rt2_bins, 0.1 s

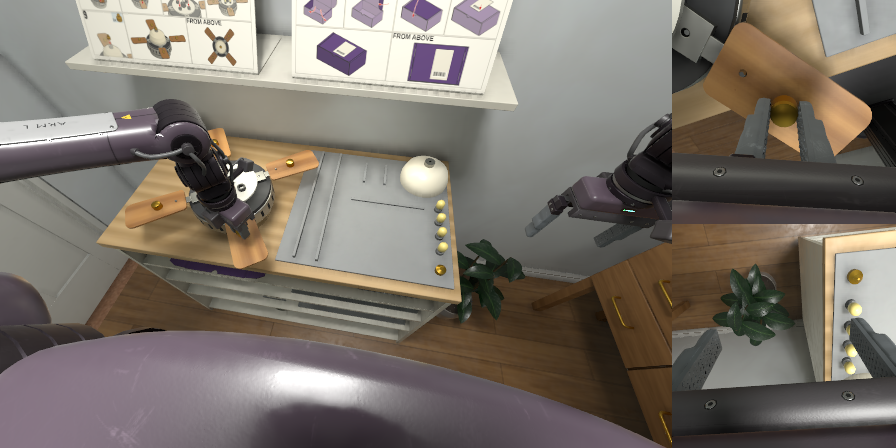R 434 -357 1092, 0 0 -100, 0 100 0, 110. L 403 299 963, 1 0 -100, -41 -91 0, 22. Base. Head 10 57. Camera 124 12 1497, 53 10 -84, 18 -98 0

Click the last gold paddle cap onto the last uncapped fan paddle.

0 128 128 128 128 128 128 0 128 128 127 128 128 127 255 128 128 128 128 128
